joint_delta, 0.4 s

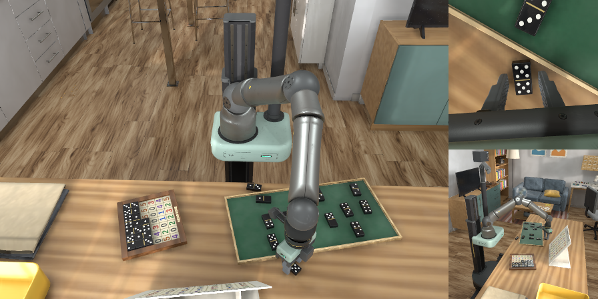R joints -40 53 -41 78 36 62 127, 633 174 20, 0 0 -100, -74 68 0, 41. Torso joints 409. Base. Camera 1161 41 912, -75 -7 -66, -7 100 -3

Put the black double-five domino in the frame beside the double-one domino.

R500500501501501498499475
